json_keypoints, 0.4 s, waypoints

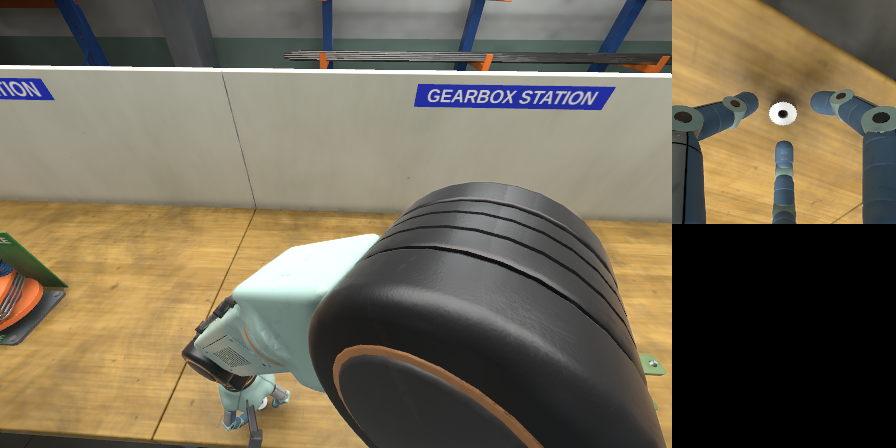R 209 378 30, 0 -1 -100, 5 100 -1, 51, tips 0 -33 147, 29 17 147, -30 17 147. Base. Camera 58 215 646, 75 4 -66, 6 -100 0
{"arm": {"points": [208.8, 379.5, 149.9, 206.9, 343.0, 30.2, 210.5, 414.0, 29.6], "thumb": [0.0, -32.8, 146.7], "index": [29.1, 17.0, 146.9], "middle": [-29.5, 17.3, 146.5]}, "base": [0.0, 0.0, 0.000]}

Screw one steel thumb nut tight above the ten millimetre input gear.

{"arm": {"points": [209.1, 379.2, 133.9, 208.0, 355.6, 14.1, 210.2, 401.0, 13.8], "thumb": [0.0, -19.4, 142.9], "index": [13.3, 7.6, 141.0], "middle": [-14.7, 8.5, 141.7]}, "base": [-0.2, -0.1, 0.000]}
